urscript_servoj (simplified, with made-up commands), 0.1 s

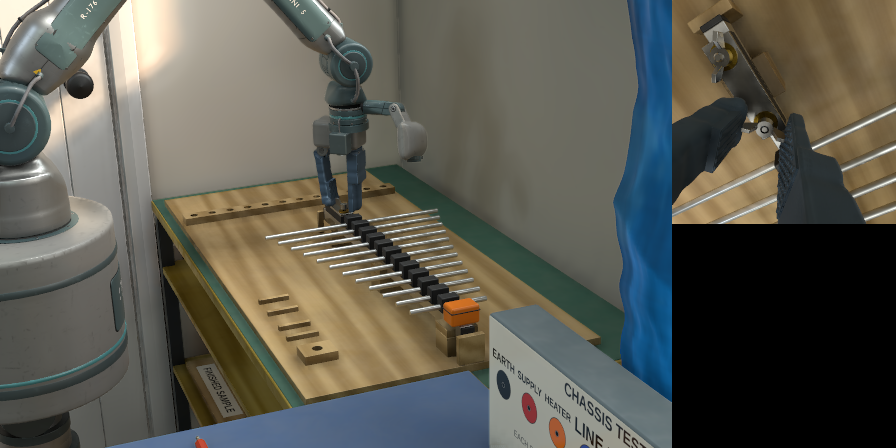R joints -5 38 103 1 39 134, 579 53 96, 0 1 -100, 78 -63 0, 30. Torso joints 147. Base. Camera 177 -1748 707, 19 92 -33, 97 -22 -5
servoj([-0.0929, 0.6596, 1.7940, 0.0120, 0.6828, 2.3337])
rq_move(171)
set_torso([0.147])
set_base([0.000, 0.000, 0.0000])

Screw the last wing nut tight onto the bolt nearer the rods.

servoj([-0.0903, 0.6548, 1.8227, -0.0055, 0.6566, 2.8509])
rq_move(198)
